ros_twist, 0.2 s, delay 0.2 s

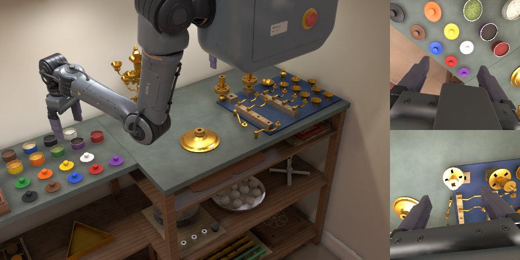R 491 -255 198, 0 -1 -100, 11 -99 1, 94. L 459 401 169, 0 0 -100, 57 -82 0, 94. Base. Camera -722 681 898, 70 -45 -56, -56 -82 -3

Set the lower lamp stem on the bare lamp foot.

right_twist: {linear: {x: -0.001, y: 0.007, z: -0.065}, angular: {x: 0.00, y: 0.00, z: 0.00}}
right_gripper: {position: 0.054}
left_twist: {linear: {x: 0.000, y: 0.000, z: 0.000}, angular: {x: 0.00, y: 0.00, z: 0.00}}
left_gripper: {position: 0.094}
cmd_vel: {linear: {x: 0.000, y: 0.000}, angular: {z: 0.00}}
